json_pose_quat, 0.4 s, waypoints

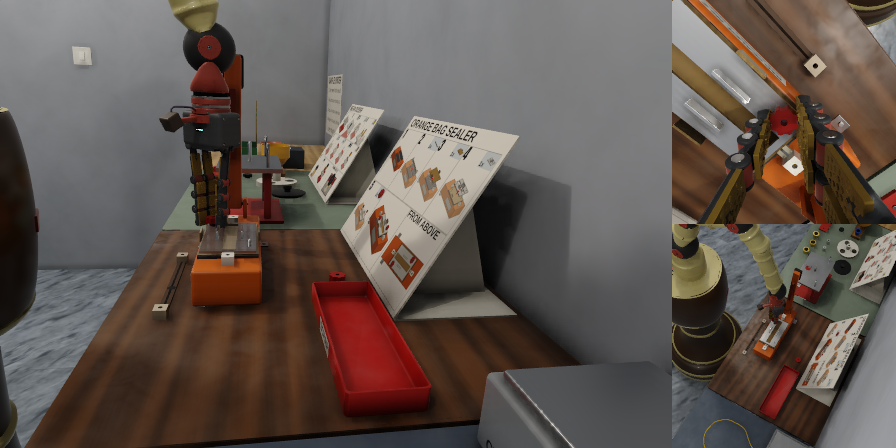R 472 -116 88, 0 1 -100, -45 89 0, 24. Base. Camera 242 -908 312, 50 82 -28, 86 -51 5
{"arm": {"position": [0.472, -0.116, 0.088], "rotation": [0.002, -0.232, 0.973, 0.003], "gripper": 0.024}, "base": [0.000, 0.000, 0.000]}

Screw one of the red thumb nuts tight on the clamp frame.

{"arm": {"position": [0.470, -0.117, 0.088], "rotation": [-0.003, 0.208, 0.978, 0.002], "gripper": 0.018}}
